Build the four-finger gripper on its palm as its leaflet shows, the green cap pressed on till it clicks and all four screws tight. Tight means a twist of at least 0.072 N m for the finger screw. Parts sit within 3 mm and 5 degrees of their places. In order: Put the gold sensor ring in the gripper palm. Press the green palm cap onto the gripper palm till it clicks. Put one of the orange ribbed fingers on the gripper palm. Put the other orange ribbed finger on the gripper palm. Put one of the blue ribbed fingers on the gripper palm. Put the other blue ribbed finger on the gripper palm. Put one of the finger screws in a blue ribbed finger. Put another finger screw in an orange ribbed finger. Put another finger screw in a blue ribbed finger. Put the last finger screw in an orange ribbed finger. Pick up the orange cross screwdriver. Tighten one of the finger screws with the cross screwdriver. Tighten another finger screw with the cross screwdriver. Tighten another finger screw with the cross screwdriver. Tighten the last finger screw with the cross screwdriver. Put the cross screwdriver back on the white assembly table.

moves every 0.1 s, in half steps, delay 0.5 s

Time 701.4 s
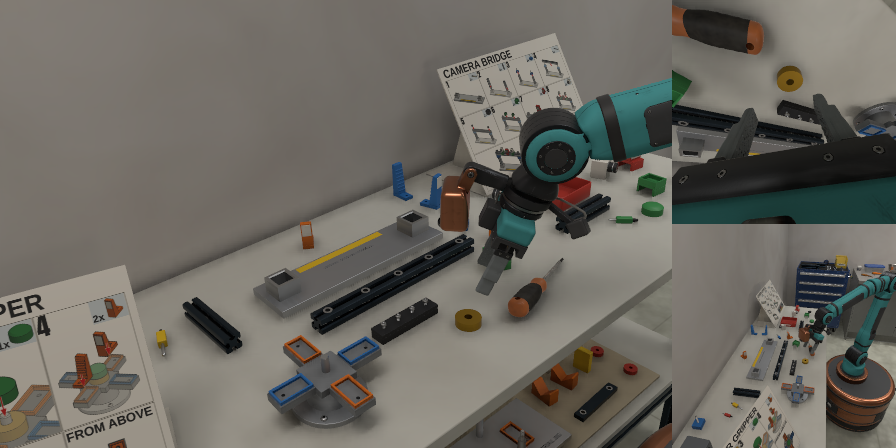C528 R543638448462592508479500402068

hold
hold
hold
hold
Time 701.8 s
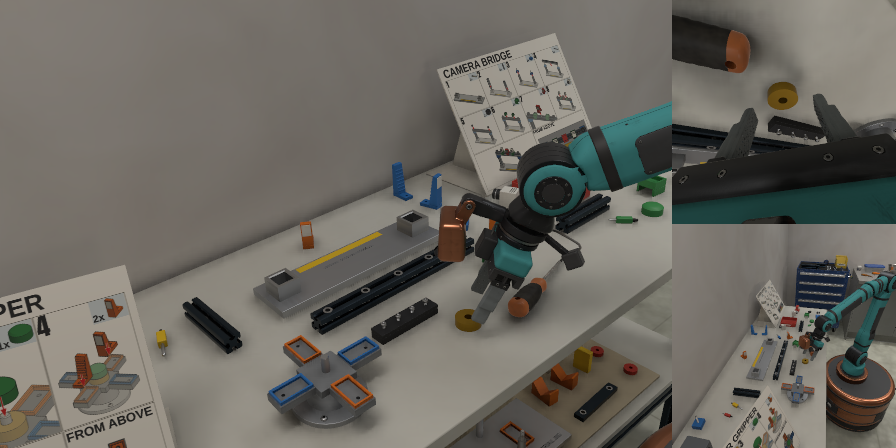C528 R541645447461592508482500402068

R502496498
R504494497
hold
hold
R502498500
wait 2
R492518503
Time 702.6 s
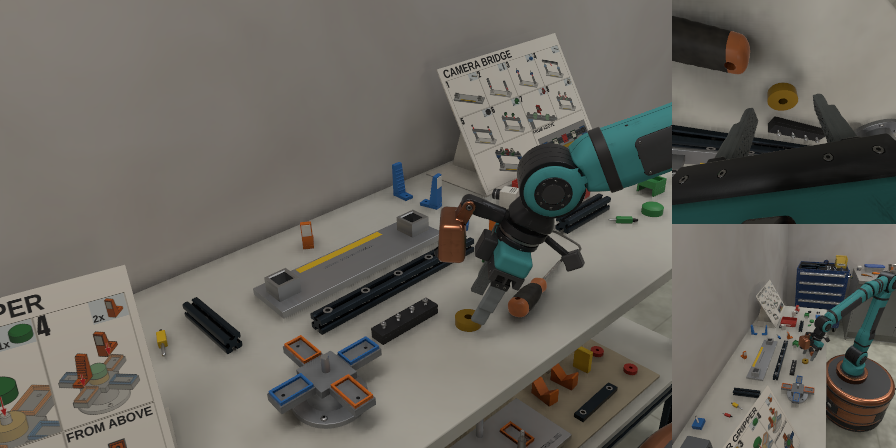C528 R542645447461592507482500402068

R483536507500498502500
R479544508
R483540505
R490526502
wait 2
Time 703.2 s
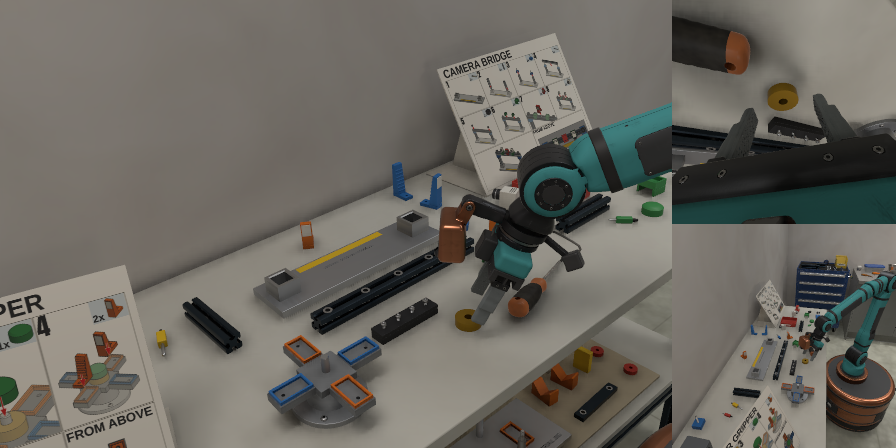C528 R541647448460592507482500402068

R500498500500500500460
R502498500500500500460
R502498500500500500460
R502498500500500500460
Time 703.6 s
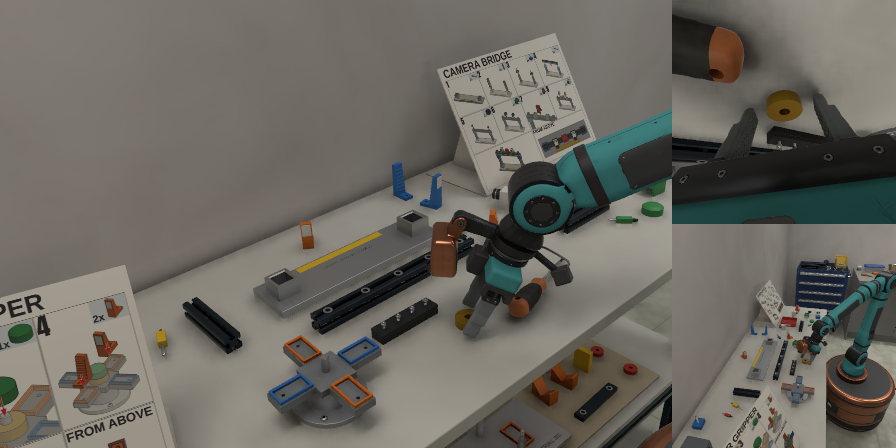C528 R538652448460591507483500402068

hold
hold
R502488500
R502480500
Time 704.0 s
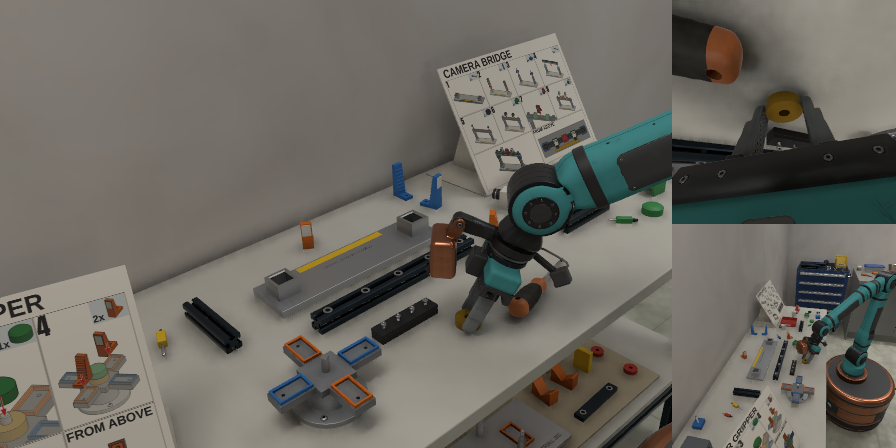C528 R538653448460591507483500402041

R502468500
R502458498
R499434496
R490412492
R458402471
R424408448
R389432426500498500500
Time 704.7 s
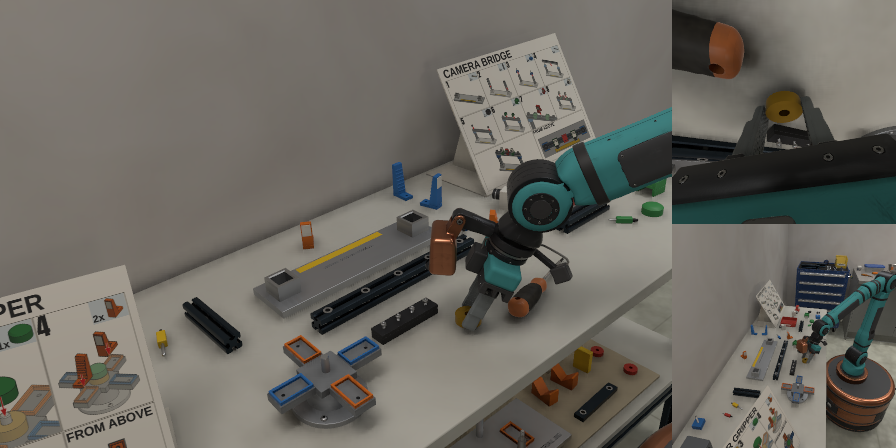C528 R538650449460591507483500402041

R371452411
R361470405500496502500
R357476403
R355480401
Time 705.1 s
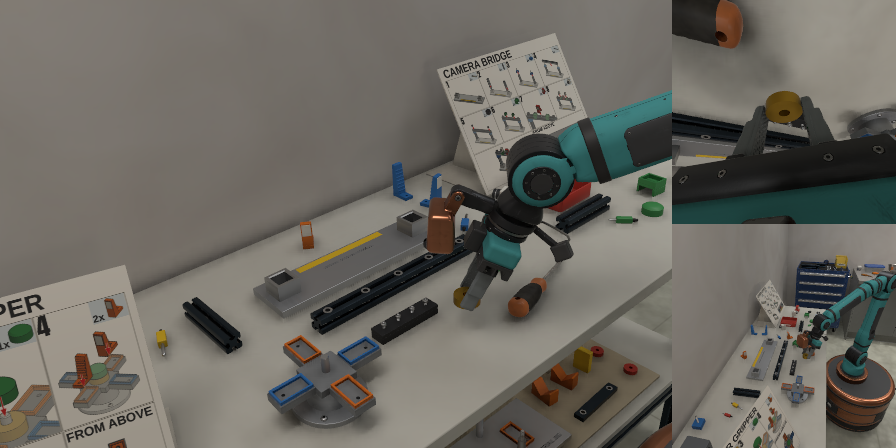C528 R535637446460591507483500402041

R358482402498496502500
R368486408
R382492419
R410506437
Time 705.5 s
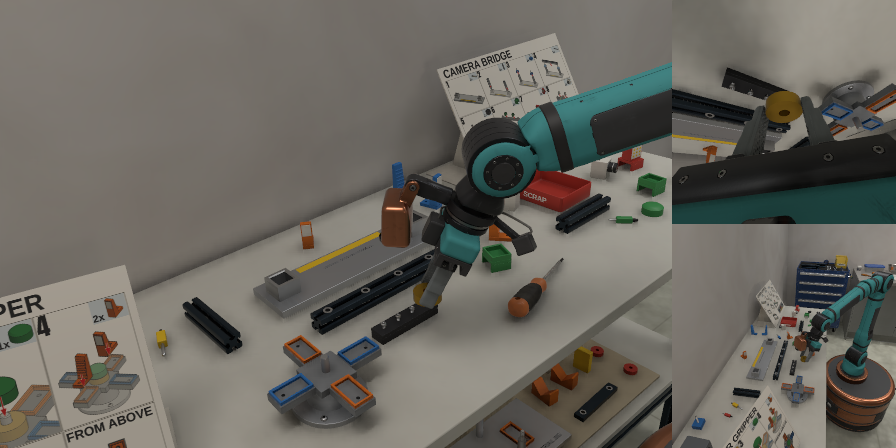C528 R515630434460592507484501401041

R437518455
R464520473
hold
hold
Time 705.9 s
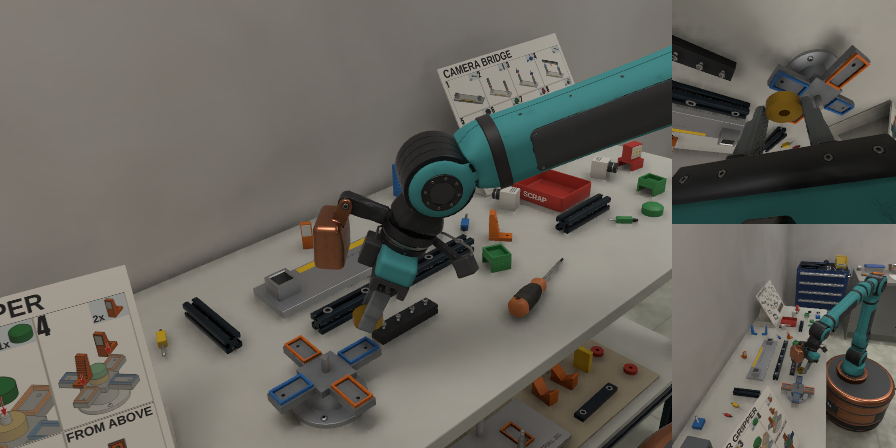C528 R493628419460591507485501401041

hold
hold
hold
R502502502
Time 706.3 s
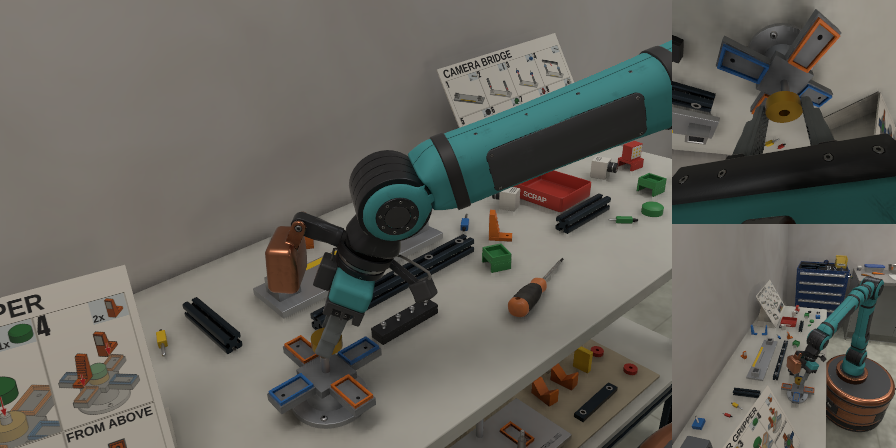C528 R483630412460591506485500401041

R502506502
R502508502
R504508501
R504506499
R504508499
R502508500
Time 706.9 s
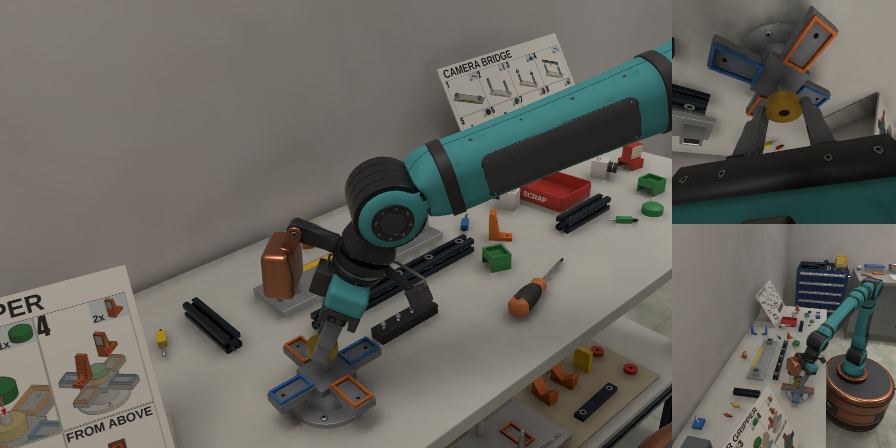C528 R482631412459591506486500401041

R502510500
R502512500
R502512500
R502512500
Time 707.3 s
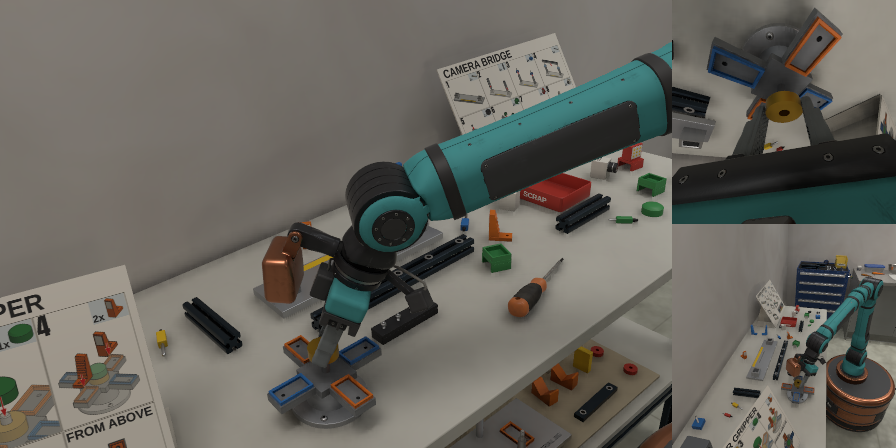C528 R483633412459591506486500401041

R502512500
R502512500
R502512500
R502512500
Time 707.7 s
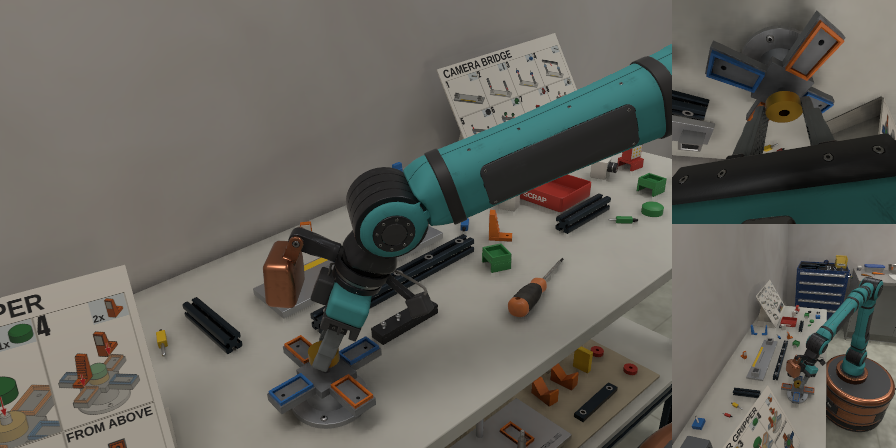C528 R483635412459591506486500401041

R502512500
R502510500
hold
hold
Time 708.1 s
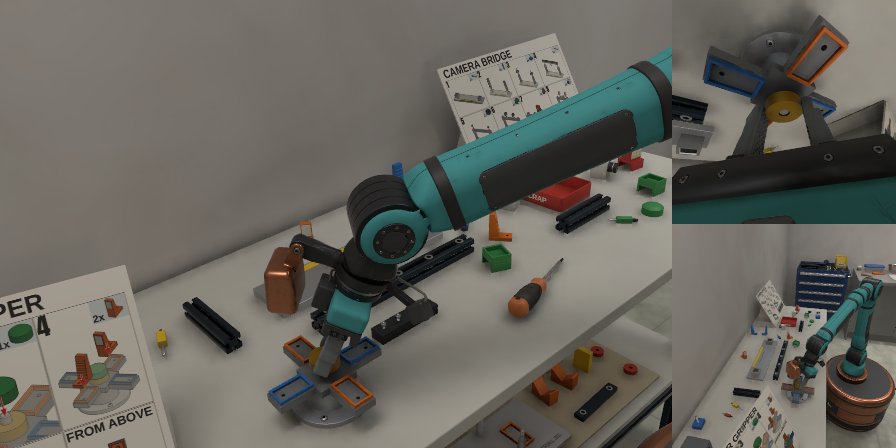C528 R482637412459591506486500401041

hold
R502500500500500500512
hold
hold
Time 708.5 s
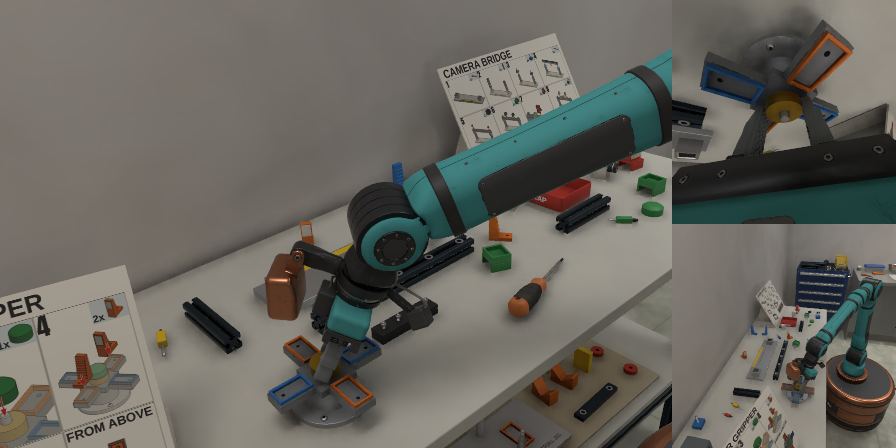C528 R483640412459591506486500401041

hold
hold
hold
R504482499
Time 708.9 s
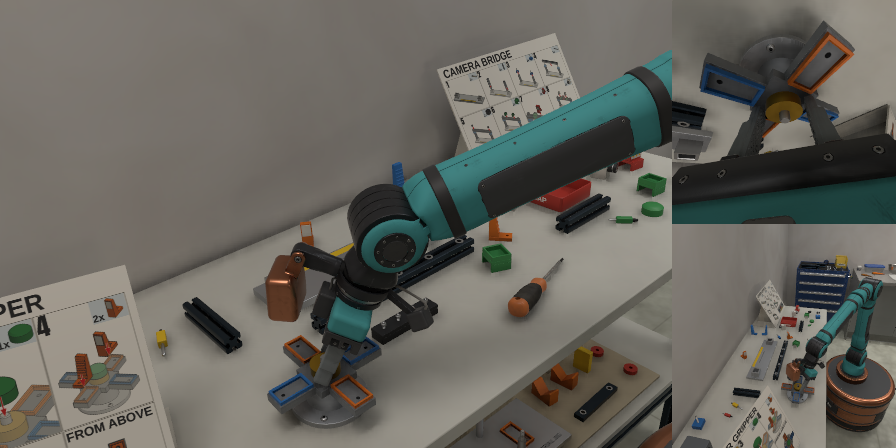C528 R482640412460591506486500401053

R508466499
R510446499
R514434500500500500513
R525422506500504500500
R543416518500508500500
R577428545500516500500
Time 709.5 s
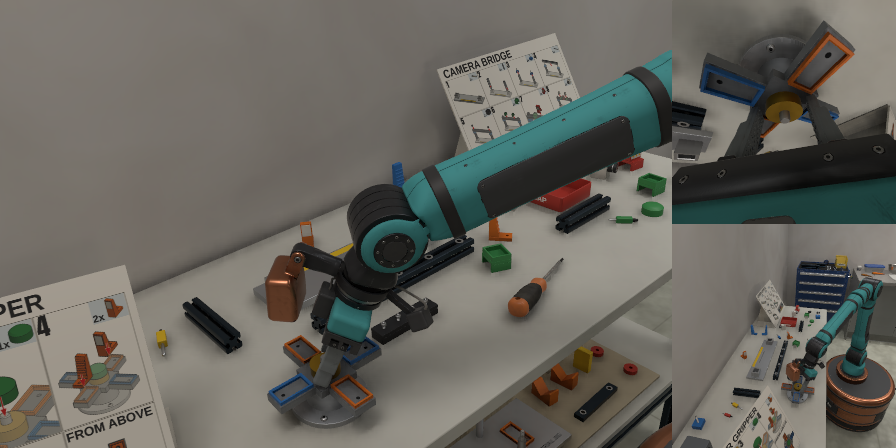C528 R483638412460591506486500401053

R611452571500522500500
R637478591500528500500
R648496599500534500500
R650506602501538498500
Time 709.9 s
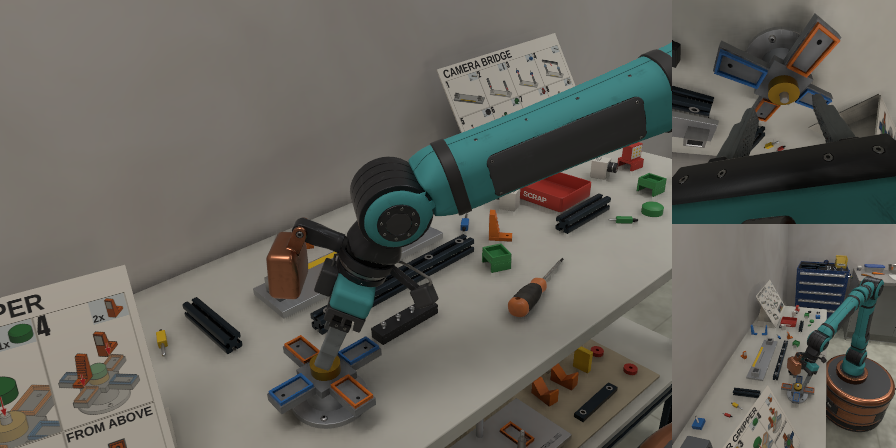C528 R486628413460591506484500401066

R651510605501540498500
R652510605501542497500
R653510607502544499500
R654510606502544499500
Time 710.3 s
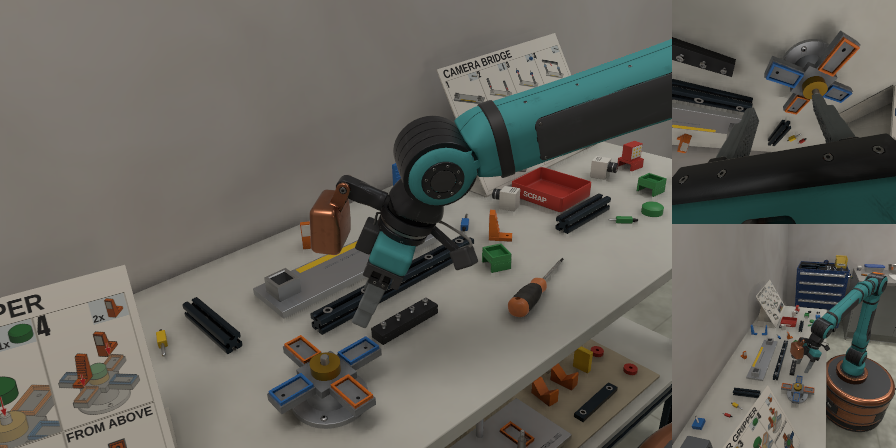C528 R504622425461591511471499404066

R652510603502546499500
R651510603501546497500
R652510604500548497500
R655510606500548497500
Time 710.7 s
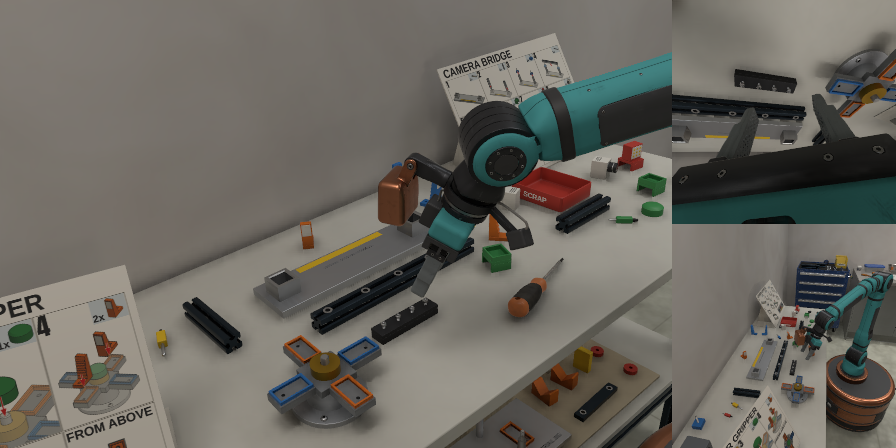C528 R527624441464591519451499413066

R655510604501550499500
R655510604501550499500
R655510604501550498500
R655510603501550498500
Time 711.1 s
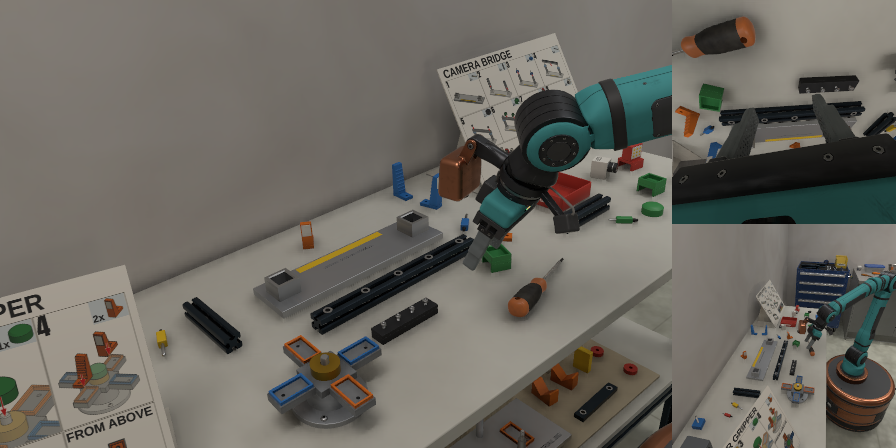C528 R550626457470592527432499427066

R655512603501550498500
R654510603501548498500
R652510600501546498500
R647508598501544498500
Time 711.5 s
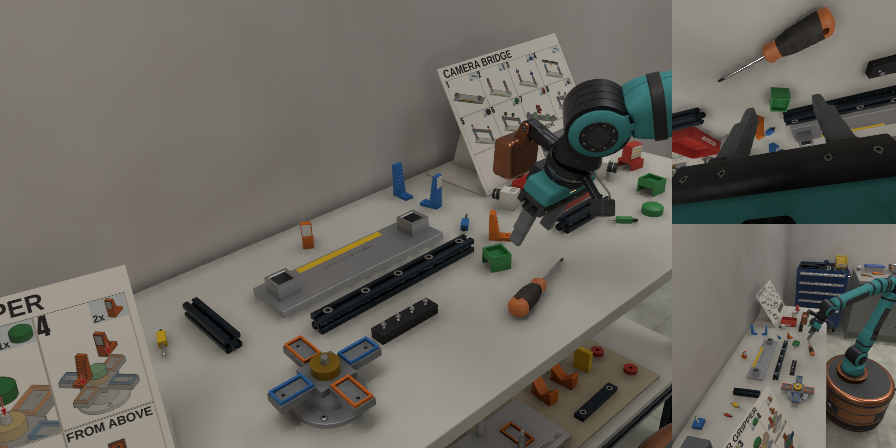C528 R573628474478592533415499447066

R644510595501542496500
R640510592501540496500
R637510591501538496500
R637510591502536498500
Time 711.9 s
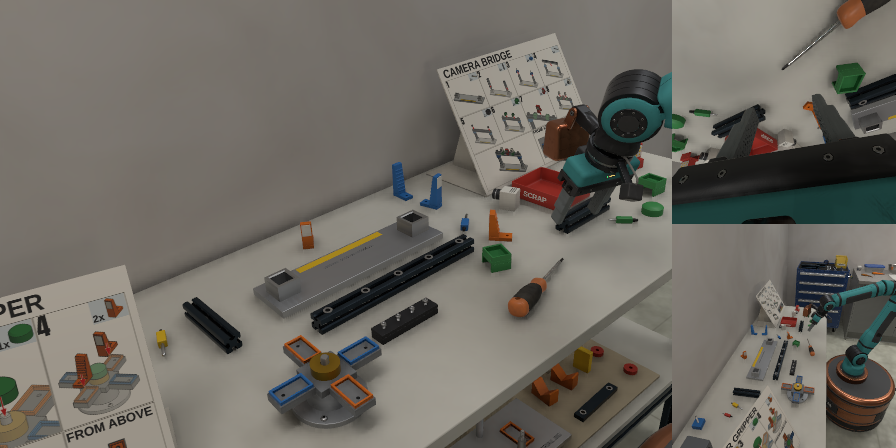C528 R596630490487592537405498470066

R639512592502534498500
R632522591502530498500
R618540583502528498500
R593558570502522498500
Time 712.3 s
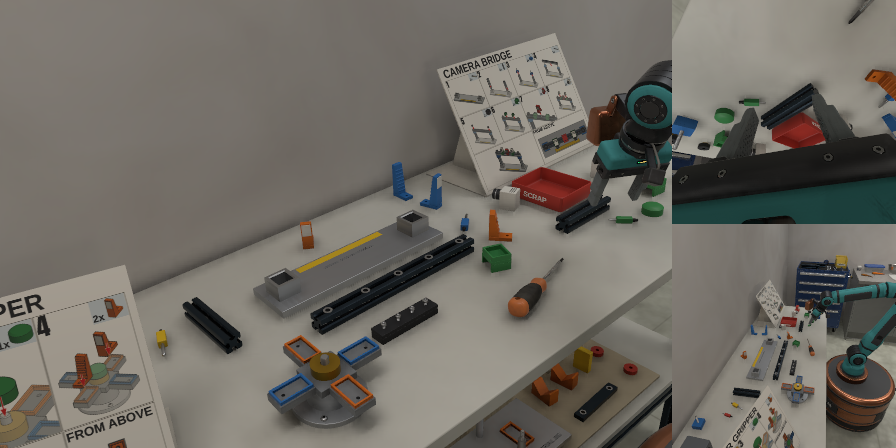C528 R618631504496592538400499491066

R560568549502516498500
R534562530
R514542516
R507522507500502498500
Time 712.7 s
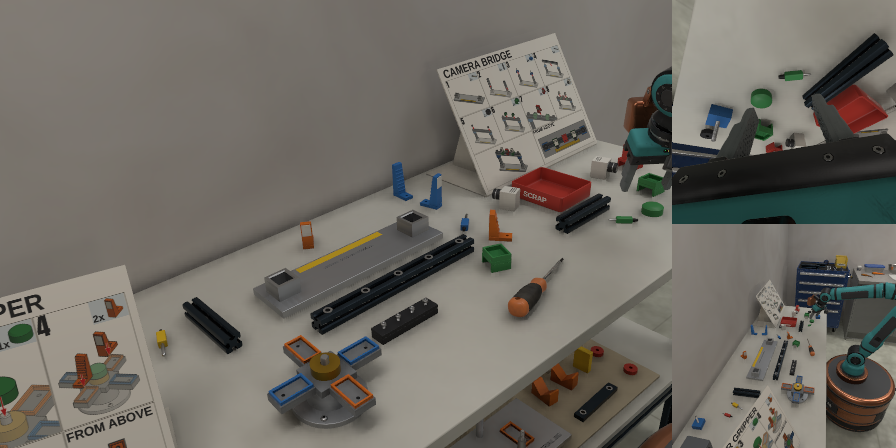C528 R638635518502592538400499508066

R502508502
hold
hold
hold
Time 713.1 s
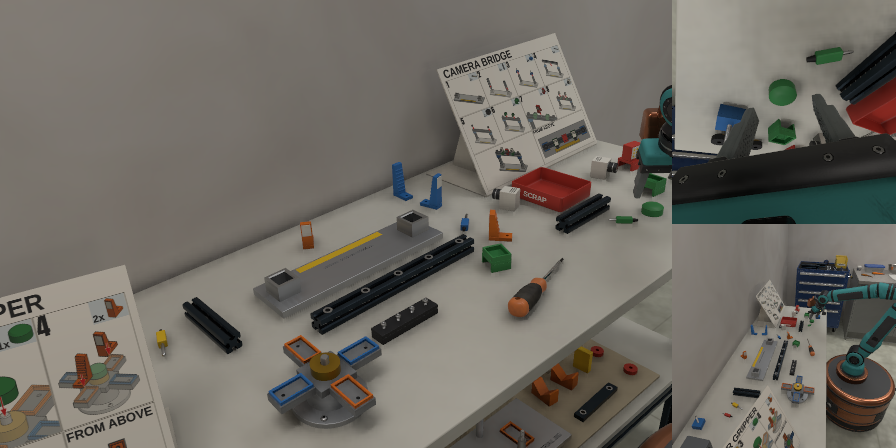C528 R645644524505592538401499515066

hold
R501518506
R502536514
R503544518
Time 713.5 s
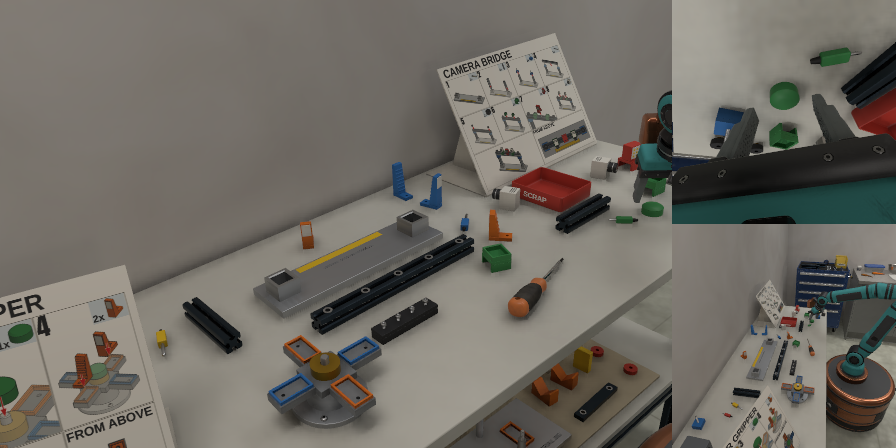C528 R645645525506592538401500515066

R502538516
R502524510
hold
hold
R502500498502500500460
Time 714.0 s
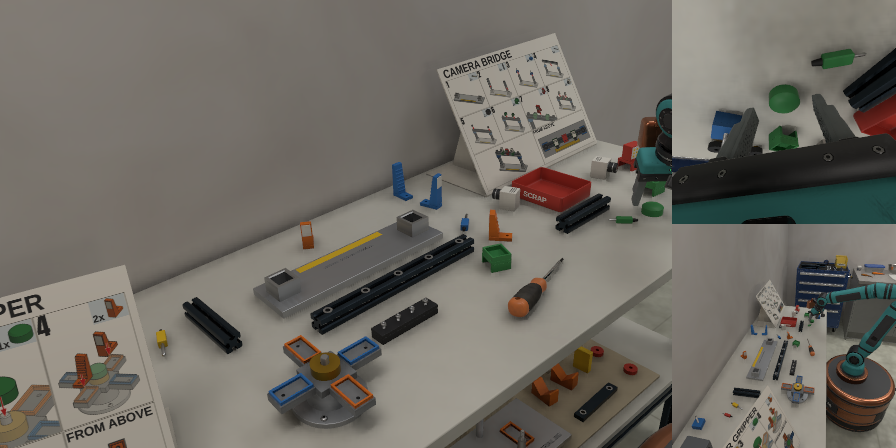C528 R646649527506592538401500515066

R502498498502500500460
R502498498500500500460
R500498498500500500461
R500498500
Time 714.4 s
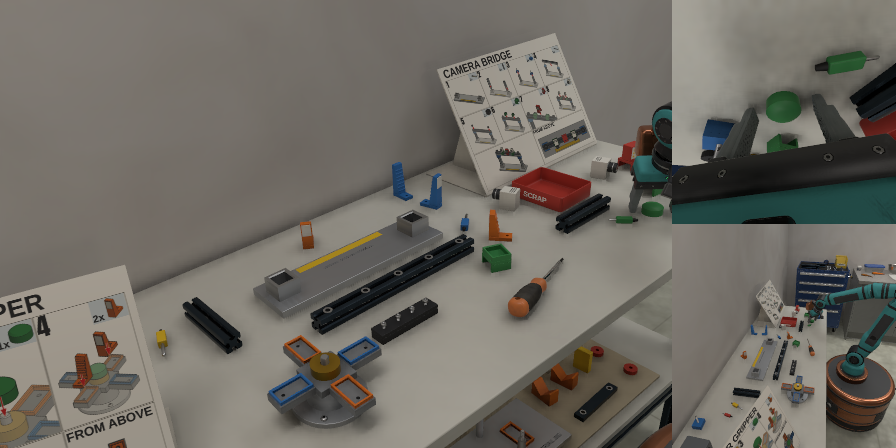C528 R646653528506592538401500515066

hold
hold
R502490498
R502480498
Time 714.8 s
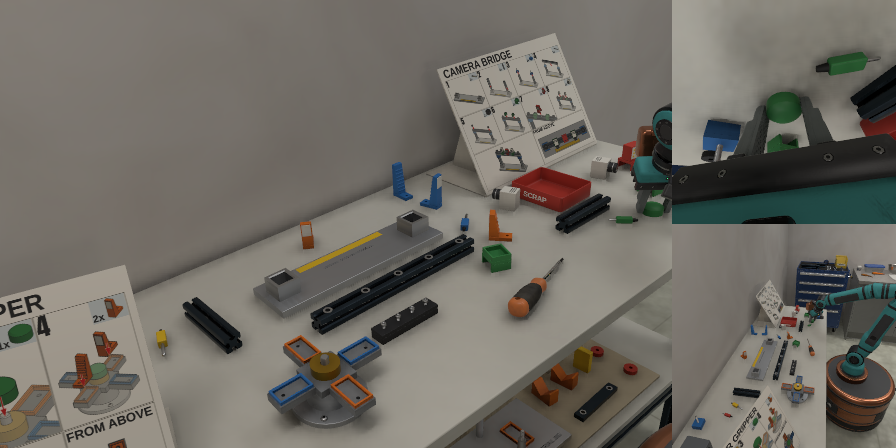C528 R646653528506592538401500515039

R502468498
R500458498
R497434496500496500500
R486410490500492500500
R452404465500484500500
R415414439500478500500
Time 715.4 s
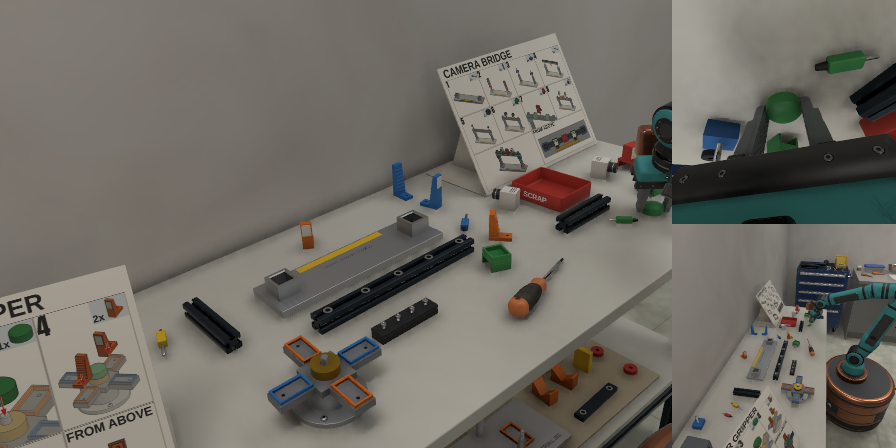C528 R646651528506592538401500515039

R383440417500472500500
R369464407500468502500
R363482403498466502500
R363490401498464502500
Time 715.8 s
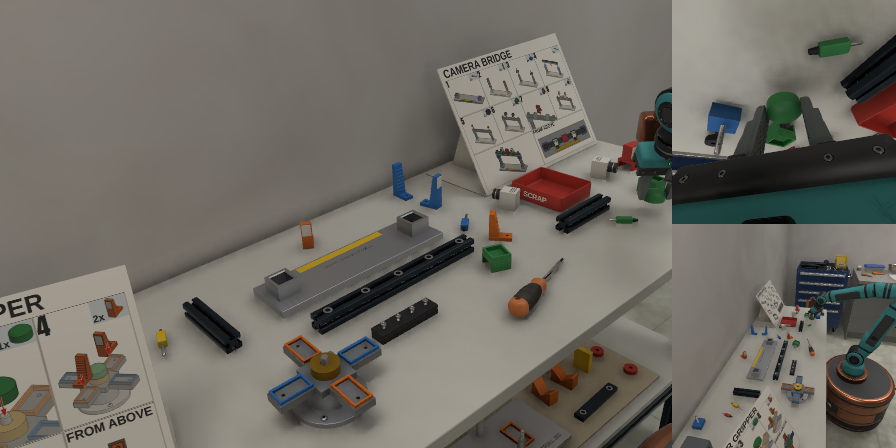C528 R645641527505592538401500513039

R359494401498462502500
R358494398498460502500
R354494396498458502500
R353494394498456502500
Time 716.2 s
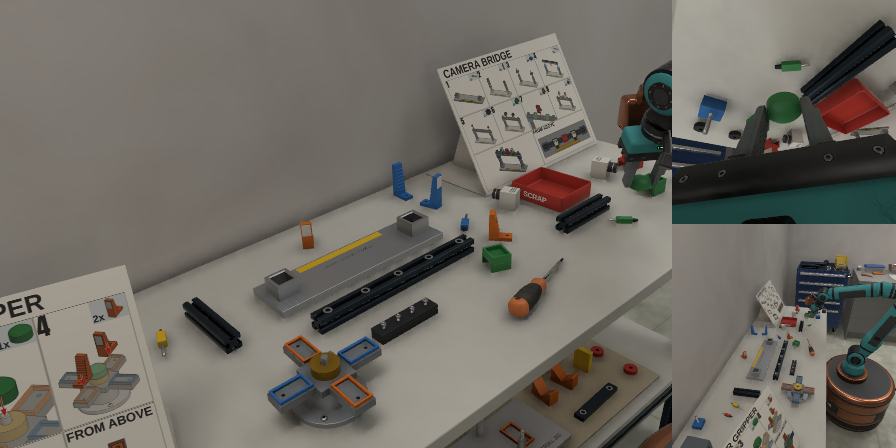C528 R628632515500592539400501499039

R351496394498454501500
R349496391497452503500
R347496390497452503500
R346494388498450504500
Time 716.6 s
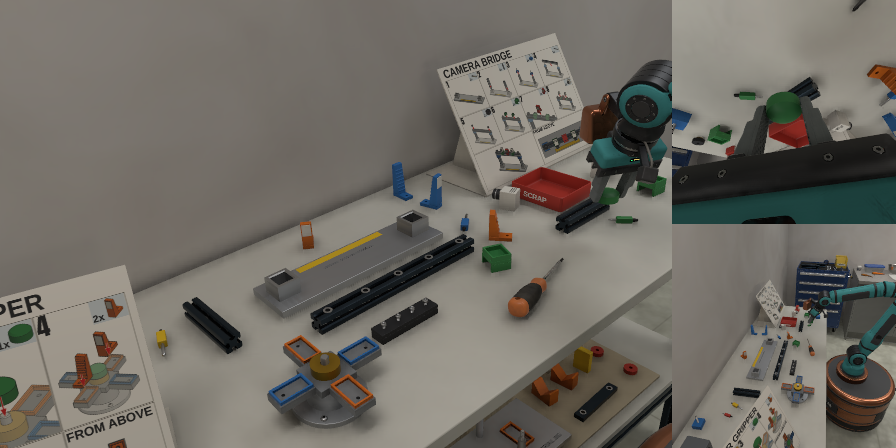C528 R606631501493592538402501479039

R345494387499450502500
R344494386499450502500
R345494386497450500500
R346494385497450500500
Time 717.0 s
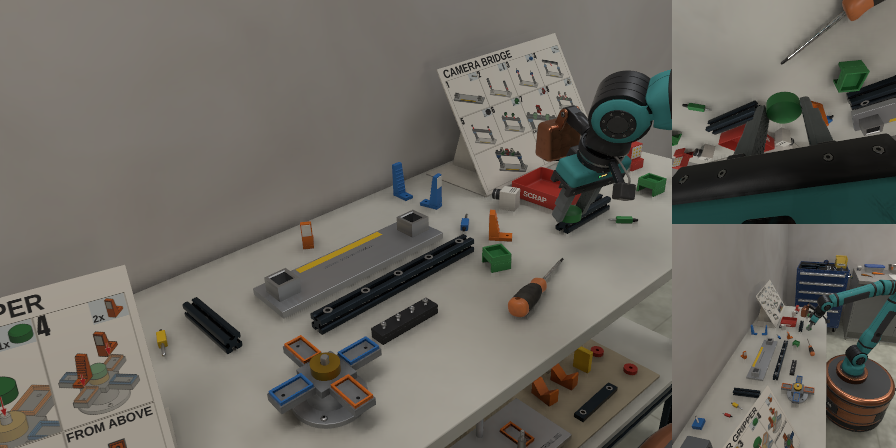C528 R583630485484592535410501456039

R347494386499452501500
R347494386499452501500
R348494387498454501500
R347494387498454501500
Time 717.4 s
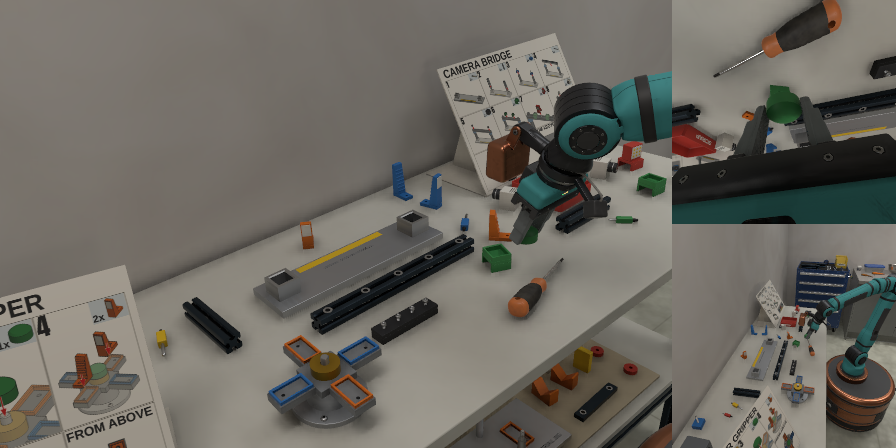C528 R560629468475592530424501435039

R348494389497456502500
R350494389497458502500
R352494392498462501500
R352494391499464503500
